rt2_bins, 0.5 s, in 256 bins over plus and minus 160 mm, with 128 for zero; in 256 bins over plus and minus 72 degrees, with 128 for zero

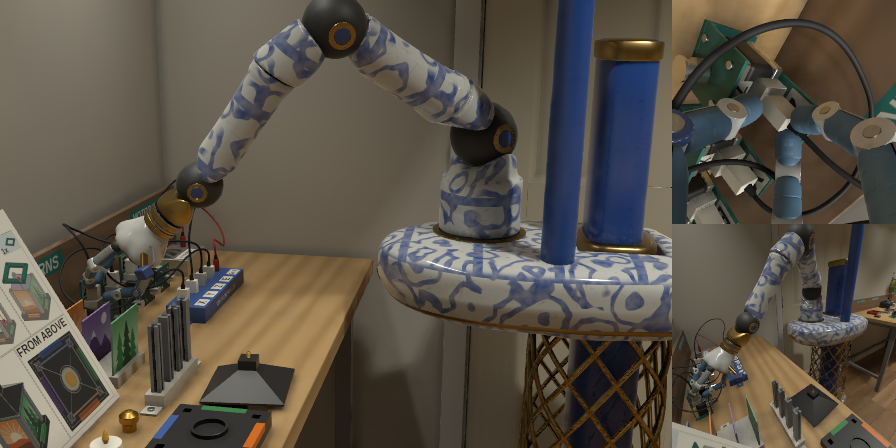R 679 195 85, 72 2 -69, 69 0 72, 17, tips 0 -25 147, 9 8 146, -9 9 146. Base. Camera 66 1374 510, 17 -95 -25, -98 -18 0

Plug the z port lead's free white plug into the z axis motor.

0 130 128 134 128 128 128 236 128 129 128 136 134 132 121 133 131 128 128 128
